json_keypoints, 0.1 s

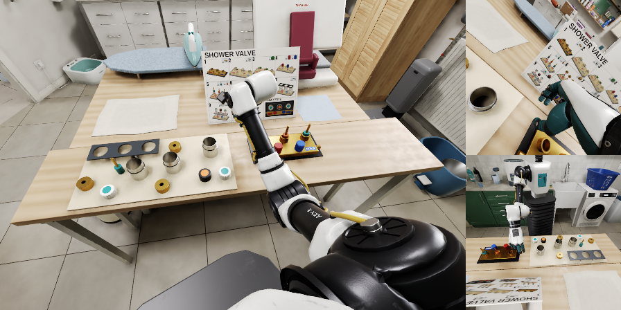R 563 -346 137, 0 0 -100, 98 -20 0, 35, tips 15 22 124, 24 73 125, 6 72 125, -10 40 66, -21 39 60. Base. Camera 81 -42 630, 54 -32 -78, -48 -88 2
{"arm": {"points": [562.6, -346.6, 257.3, 535.6, -340.7, 137.3, 590.0, -351.7, 137.3], "thumb": [15.2, 21.8, 124.0], "index": [24.3, 72.5, 125.2], "middle": [6.2, 72.1, 125.1], "ring": [-9.6, 39.9, 66.1], "little": [-21.4, 38.9, 59.6]}, "base": [0.0, 0.0, 0.000]}

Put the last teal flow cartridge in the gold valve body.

{"arm": {"points": [562.5, -346.6, 257.3, 535.6, -340.8, 137.3, 589.8, -351.8, 137.4], "thumb": [14.5, 21.9, 124.0], "index": [24.2, 72.6, 125.1], "ring": [-9.5, 40.2, 65.4], "little": [-21.1, 38.9, 59.6]}, "base": [0.0, 0.0, 0.103]}
